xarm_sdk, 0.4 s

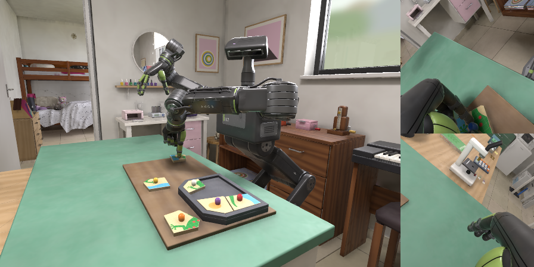R 419 -158 1053, 0 0 -100, 100 0 0, 96, tips 15 -12 123, 21 106 124, 4 106 125, -13 107 122, -28 104 102. L 419 77 839, 0 0 -100, 32 95 0, 1, tips 15 -35 125, 16 -58 126, 7 -44 69, -10 -40 61, -21 -40 55. Camera 777 807 1083, -51 -83 -20, -85 52 1
right.set_servo_cartesian([418.6, -157.9, 1053.1, -179.9, 0.0, 90.0])
right.set_gripper_position(850)
right.move_thumb(15.0, -12.0, 123.1)
right.move_index(21.1, 105.6, 124.2)
right.move_middle(4.0, 106.3, 125.3)
right.move_ring(-12.5, 106.7, 121.6)
right.move_little(-28.1, 104.3, 102.2)
left.set_servo_cartesian([419.3, 77.1, 838.9, -179.9, -0.2, 161.4])
left.set_gripper_position(12)
left.move_thumb(15.2, -34.8, 124.8)
left.move_index(15.7, -58.4, 126.0)
left.move_middle(6.7, -44.0, 69.1)
left.move_ring(-9.7, -40.1, 61.1)
left.move_little(-21.2, -40.2, 55.3)

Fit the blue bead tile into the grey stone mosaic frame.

right.set_servo_cartesian([418.1, -157.8, 1053.4, -180.0, 0.0, 90.0])
left.set_servo_cartesian([420.6, 105.7, 872.0, -180.0, -0.2, 179.1])
left.set_gripper_position(0)
left.move_thumb(15.1, -42.4, 122.7)
left.move_index(16.7, -50.9, 123.8)
left.move_middle(6.7, -43.9, 67.4)
left.move_ring(-9.7, -41.1, 59.6)
left.move_little(-21.4, -40.8, 53.8)
